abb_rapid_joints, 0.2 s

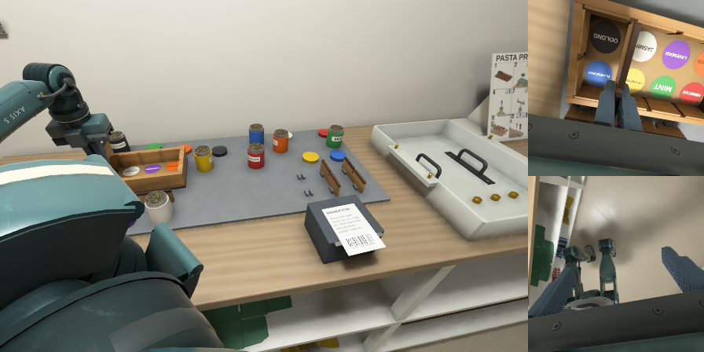R joints -16 141 42 87 -41 104 -150, 391 -279 401, 0 0 -100, 0 -100 0, 110. L joints 104 121 -91 86 -99 94 -159, 154 708 97, 7 8 -99, 83 -55 2, 5. Torso joints 313. Base. Head 45 39. Camera 90 60 452, 55 55 -63, 70 -71 0
T_ROB_R: MoveAbsJ [-16.5,141.3,42.1,86.7,-40.8,103.5,-150.0], vmax, fine, tool0;
T_ROB_R: g_MoveTo 110.0;
T_ROB_L: MoveAbsJ [104.0,121.3,-91.1,86.4,-99.2,94.5,-159.3], vmax, fine, tool0;
T_ROB_L: g_MoveTo 5.3;
Set_torso [312.8];
Set_base [0.0,0.0,0.0];
Set_head [44.6,38.9];

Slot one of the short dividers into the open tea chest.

T_ROB_L: MoveAbsJ [104.0,121.5,-91.8,86.0,-99.3,93.6,-159.7], vmax, fine, tool0;
T_ROB_L: g_MoveTo 0.5;
Set_base [-0.1,0.0,0.0];
